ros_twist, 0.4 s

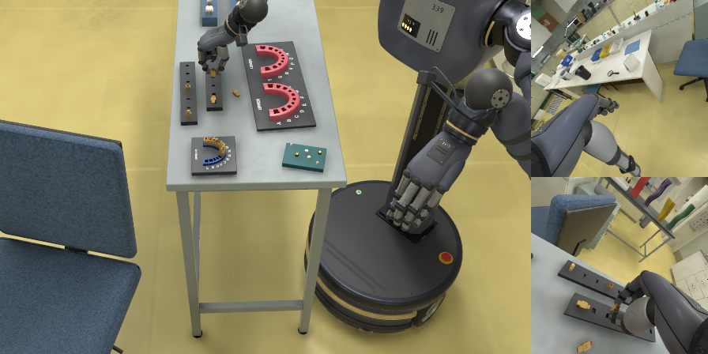R 377 -444 81, 1 0 -100, 67 -75 1, 3, tips 16 34 124, 16 59 125, 7 45 64, -10 43 56, -22 42 51. L 533 298 334, 0 0 -100, -100 0 0, 96, tips 15 12 123, 21 -106 124, 4 -106 125, -13 -107 122, -28 -104 102. Base. Camera 1223 611 1178, -47 -46 -75, -73 69 3

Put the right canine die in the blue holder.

right_twist: {linear: {x: 0.135, y: 0.178, z: 0.046}, angular: {x: -0.01, y: 0.00, z: -0.43}}
right_gripper: {position: 0.000}
right_thumb: {thumb_x: -0.002, thumb_y: -0.003, thumb_z: 0.000}
right_index: {index_x: -0.002, index_y: 0.005, index_z: 0.002}
right_middle: {middle_x: 0.000, middle_y: -0.002, middle_z: 0.007}
right_ring: {ring_x: 0.000, ring_y: -0.003, ring_z: 0.004}
right_little: {little_x: 0.002, little_y: -0.003, little_z: 0.005}
left_twist: {linear: {x: 0.000, y: 0.000, z: 0.000}, angular: {x: 0.00, y: 0.00, z: 0.00}}
left_gripper: {position: 0.096}
left_thumb: {thumb_x: 0.000, thumb_y: 0.000, thumb_z: 0.000}
left_index: {index_x: 0.000, index_y: 0.000, index_z: 0.000}
left_middle: {middle_x: 0.000, middle_y: 0.000, middle_z: 0.000}
left_ring: {ring_x: 0.000, ring_y: 0.000, ring_z: 0.000}
left_little: {little_x: 0.000, little_y: 0.000, little_z: 0.000}
cmd_vel: {linear: {x: 0.000, y: 0.000}, angular: {z: 0.000}}
